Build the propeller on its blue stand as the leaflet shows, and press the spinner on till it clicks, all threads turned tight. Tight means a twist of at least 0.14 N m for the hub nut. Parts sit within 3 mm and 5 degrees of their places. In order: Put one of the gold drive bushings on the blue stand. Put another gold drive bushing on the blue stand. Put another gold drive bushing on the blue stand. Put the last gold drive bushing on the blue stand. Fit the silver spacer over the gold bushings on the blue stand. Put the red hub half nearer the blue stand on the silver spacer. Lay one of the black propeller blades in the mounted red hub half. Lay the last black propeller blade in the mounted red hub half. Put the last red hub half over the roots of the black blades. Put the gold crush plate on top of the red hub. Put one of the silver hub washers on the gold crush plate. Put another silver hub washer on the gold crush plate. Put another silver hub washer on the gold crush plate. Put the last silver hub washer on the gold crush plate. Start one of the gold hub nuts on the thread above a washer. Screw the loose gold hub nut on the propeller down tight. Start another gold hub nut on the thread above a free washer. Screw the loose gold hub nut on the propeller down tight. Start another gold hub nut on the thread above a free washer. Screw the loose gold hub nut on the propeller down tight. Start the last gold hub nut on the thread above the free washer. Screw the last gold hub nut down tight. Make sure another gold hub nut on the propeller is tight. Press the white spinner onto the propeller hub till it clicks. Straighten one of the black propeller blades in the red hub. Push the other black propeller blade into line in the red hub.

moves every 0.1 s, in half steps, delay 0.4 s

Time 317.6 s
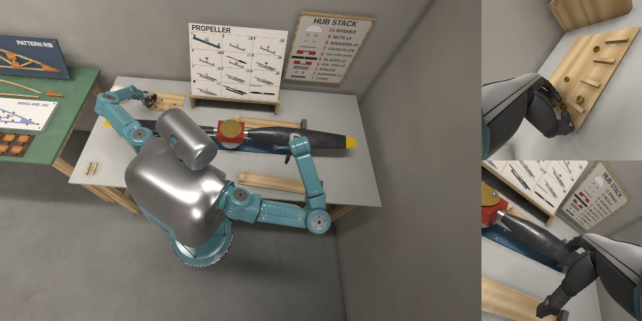C562 R565726387500600500533500594096t515478618i521615618m504617620e577712303 L364798519499600500457499410013t517473606i517434608m507457574e350711438

Lt500495500i500504501
hold
Li500504501
Lt500498500i500504501
Li500504501
Lt500498500i500504500
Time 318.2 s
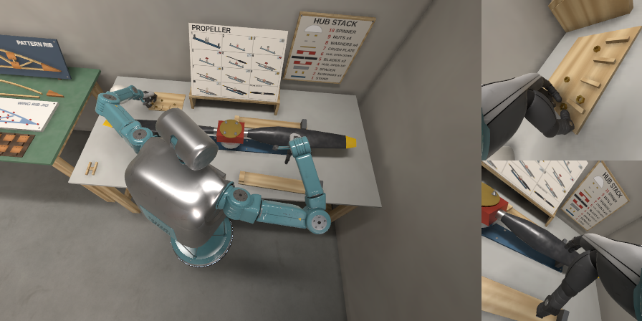C562 R565726387500600500533500594096t515478618i521615618m504617620e577712303 L364798519500600500458500409011t517472606i518435607m507457574e351711438

Lt500497500i500505500
Lt500501500i500501500
Lt501498498i501502499m500500498
Lt501495497i501505498m500500497
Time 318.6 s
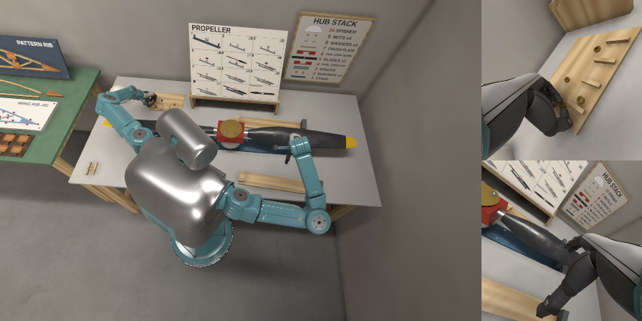C562 R565726387500600500533500594096t515478618i521615618m504617620e577712303 L365798519500600500458500409004t517467606i518439607m507457574e351711438

Lt501494497i501505498m500500497
Lt501494498i501506498m500500497
Lm500500497
Lm500500497
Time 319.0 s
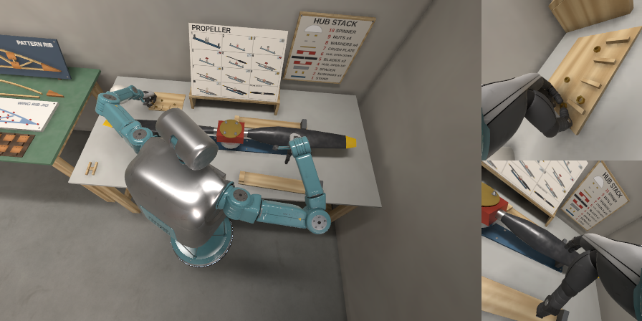C562 R565726387500600500533500594096t515478618i521615618m504617620e577712303 L364798519500600500458500409003t517467606i518441607m507457574e351711438

Lm500500497
Lm500500497
hold
L499498496m500500497
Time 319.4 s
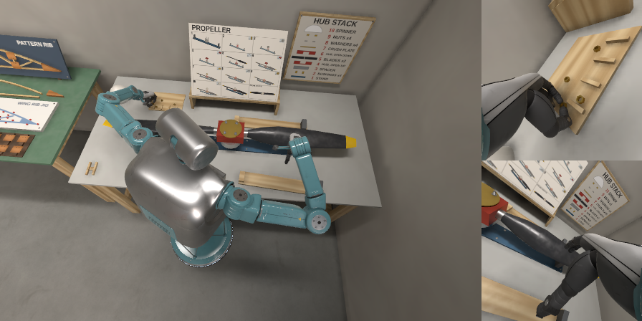C562 R565726387500600500533500594096t515478618i521615618m504617620e577712303 L364798519500600500458500409001t518466605i519442607m507456570e351711438

L501488496
L502470499
L504454499t501493497i501507497m500499498
L519438494500496500500
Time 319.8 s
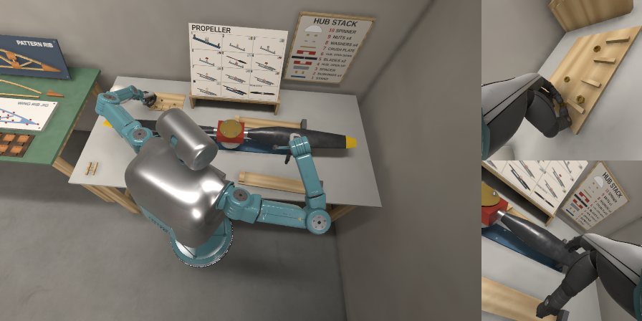C562 R565726387500600500533500594096t515478618i521615618m504617620e577712303 L364798519500600500458500409001t518465606i519442607m507456566e351711438

L538426487499492498500
L561426480500488500500
L575434473500486500500
L587444470500482500500
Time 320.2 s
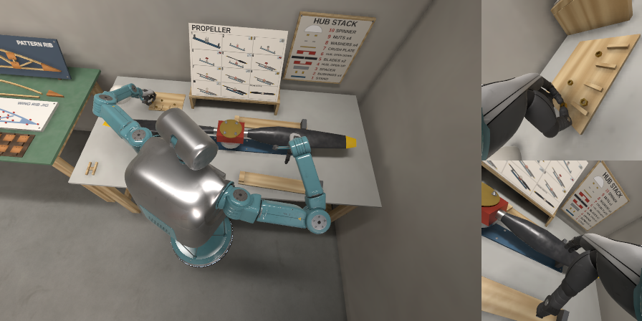C562 R565726387500600500533500594096t515478618i521615618m504617620e577712303 L365793518499600500457499410001t518466606i519442607m507456564e348710435

L590450466500480500500
L594456465500478500500
L595460463500478500500
L597464460500476500500
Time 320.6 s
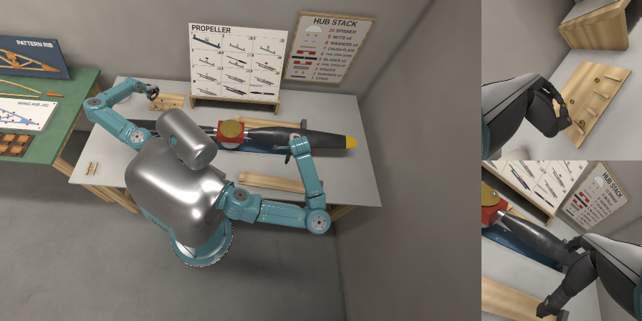C562 R565726387500600500533500594096t515478618i521615618m504617620e577712303 L377777514500600500464500407002t518466606i519442607m507455563e342709428

L596466458499476498500
L597468456498474499500
L597470456498474501500
L597472456500474500500
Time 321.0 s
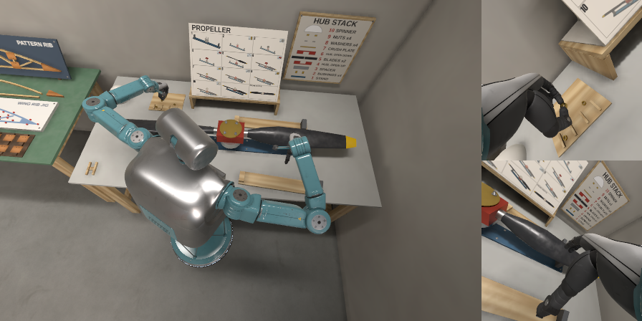C562 R565726387500600500533500594096t515478618i521615618m504617620e577712303 L397767507499600500479500402002t518466606i519442607m507455563e343708430

L597474454500472500500
L596474452498472501500
L596474452498472501500
L596476450500472500500e613474547
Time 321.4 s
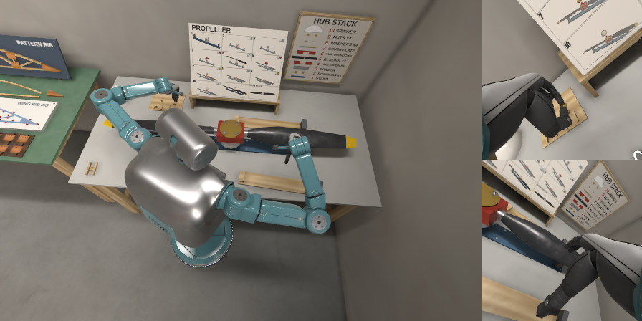C562 R565726387500600500533500594096t515478618i521615618m504617620e577712303 L418760497499600500498500400002t518466606i519442607m507455563e352704440

L596478450500474500500e618470538
L595478448500474500500e617474527
L595480448498474499500e626466514
L595482446498476499500e627450499
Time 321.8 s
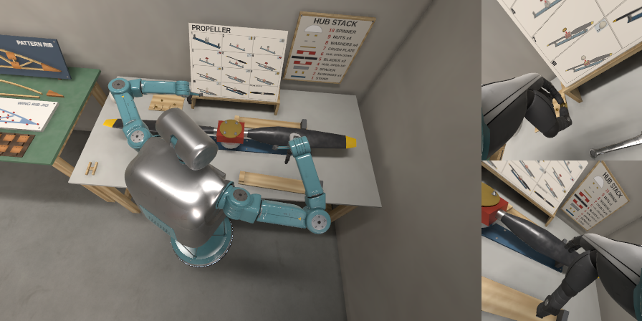C562 R565726387500600500533500594096t515478618i521615618m504617620e577712303 L436755489499600500516500401002t518466606i519442608m507455563e371701453

L595480446500476500500e627438485
Re500504500 L593482443500478500500e624436469
L593486443500480500500e622440455
L593488443500482500500e617450444
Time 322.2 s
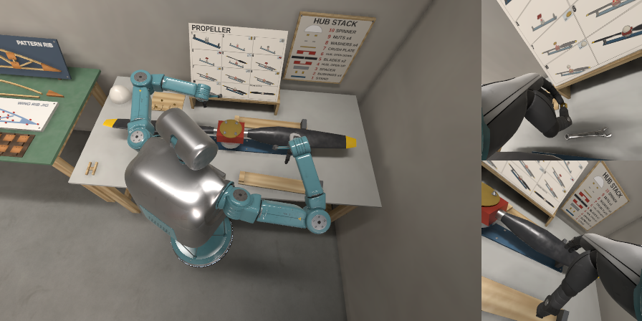C562 R565726387500600500533500594096t515478618i521615618m504617620e577713303 L459750476500600499538499407002t518466606i519442608m507455563e397694459

Re501496498 L593492441500482500500e609476446
L589498442500484500500e598506450
L581506444499488498500e582518454
L558518457499492498500
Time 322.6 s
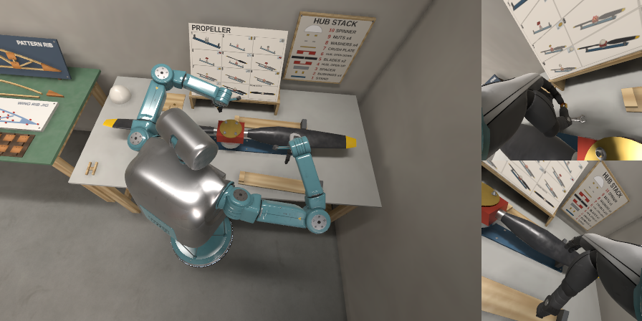C562 R565726387500600500533500594096t515478618i521615618m504617620e577713303 L480746464499600499553500415002t518466606i519442608m507455563e424681453

L536524474
L516516491499498498500
L503506497
hold
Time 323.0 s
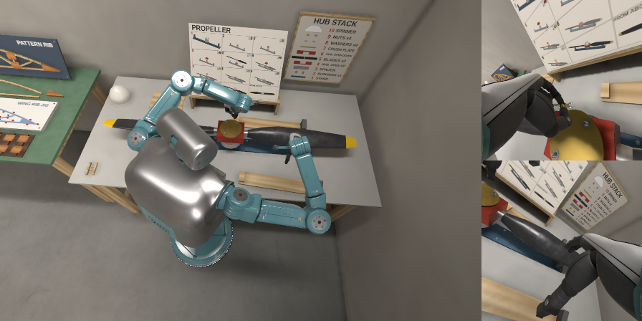C562 R565726387500600500533500594096t515478618i521615618m504617620e577712303 L497745453499600499562500422002t518466606i519442608m507455563e446680441

L500500500
hold
L499506498
L501514496e501514504
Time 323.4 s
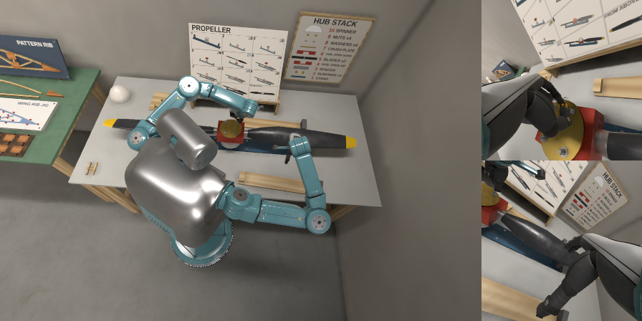C562 R565726387500600500533500594096t515478618i521615618m504617620e577712303 L504749448500600499565499424002t518466606i519442608m507455563e451683439

L501518496
L500518500
L501512502
L501508502
L498504501
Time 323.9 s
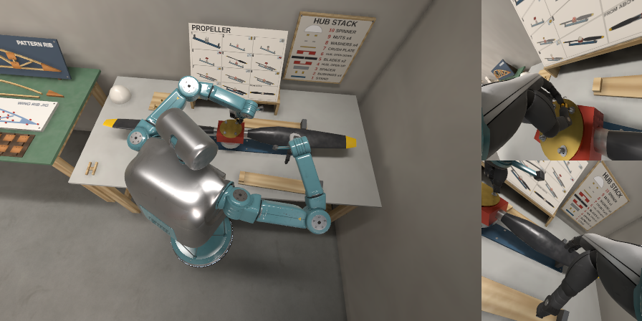C562 R565726387500600500533500594096t515478618i521615618m504617620e577712303 L504750448500600499565499424002t518466606i519442608m507455563e451684439

L498504499
hold
L501502498
hold
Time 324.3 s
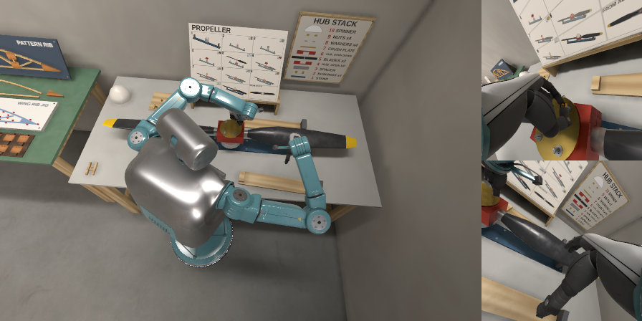C562 R565726387500600500533500594096t515478618i521615618m504617620e577712303 L504753448500600499565499424002t518466606i519442608m507455563e451686439

L502502499e503514503
L502502501
L501502502
L501504502
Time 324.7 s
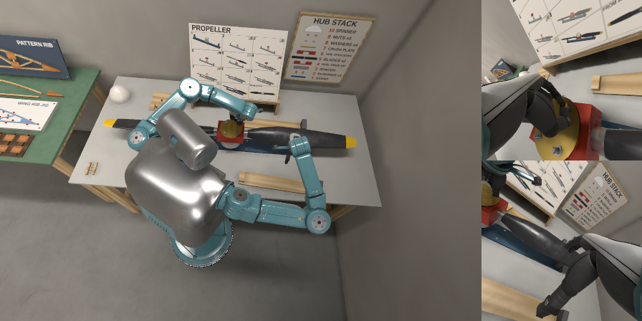C562 R565726387500600500533500594096t515478618i521615618m504617620e577712303 L504754448500600499565499424002t518466606i519442608m507455563e451686439

L498504501
L498506501
L500508500
hold
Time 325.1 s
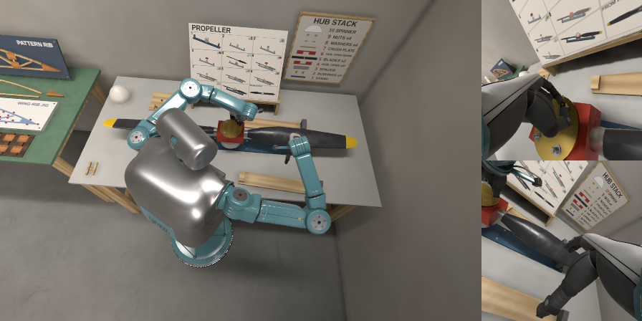C562 R565726387500600500533500594096t515478618i521615618m504617620e577712303 L504754448500600499565499424002t518466606i519442608m507455563e451688440

hold
hold
L500502500501512502500t502492496i501508496
L501504502502526501500t502491496
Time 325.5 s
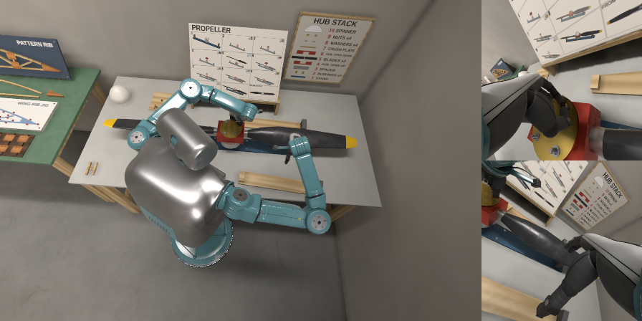C562 R565726387500600500533500594096t515478618i521615618m504617620e577712303 L504755448500600499565499424002t518466606i519442607m507455563e451689440

L501504504502546499500
L501502504500568500500
L502504506500590500500e445474531
L502504508500606500500
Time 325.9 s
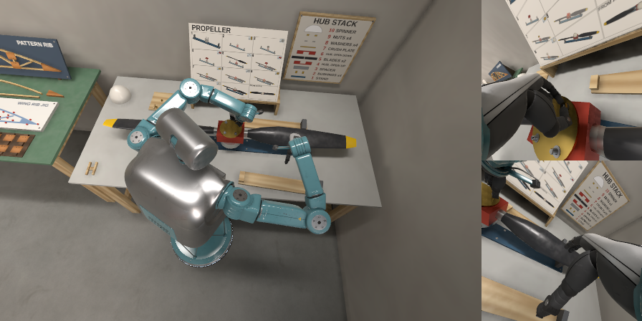C562 R565726387500600500533500594096t515478618i521615618m504617620e577712303 L504755448500600500560500420002t518466606i519442607m507455563e451689440

L502502506500612500500e412480541
L504502505498614501500
L506504505499616502500e408504536
L506504505500614500500
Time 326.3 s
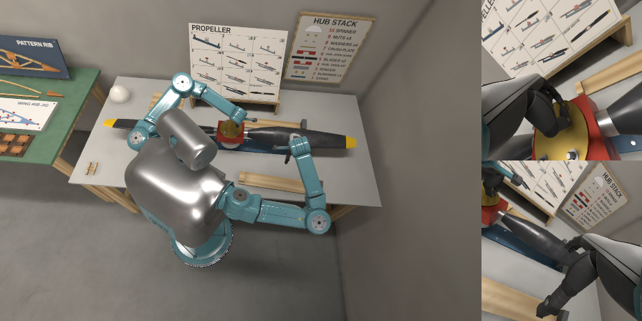C562 R565726387500600500533500594096t515478618i521615618m504617620e577712303 L504756449500600501509501400002t518466606i518442607m507455563e443685445

L505502503499600498500e430510519
Re501502502 L504504501500586500500e459498508
L504504501500580500500
L504502501499574498500
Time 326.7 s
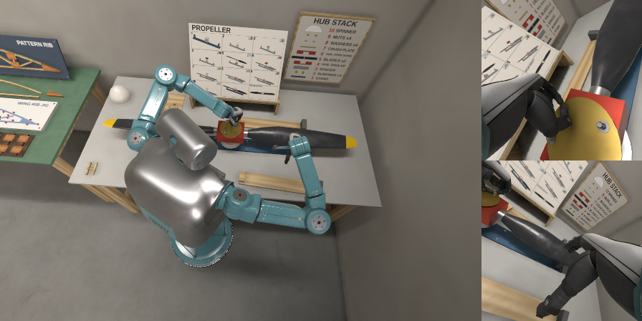C562 R565725387500600500533500594096t515478618i521615618m504617620e577712303 L504756449499600500439500420002t518466606i518442607m507455563e424683453

L506502500499570498500e488548514
L506502500500568500500e491578517
L506502498500574500500e507604515
L506502498500584500500e531608505
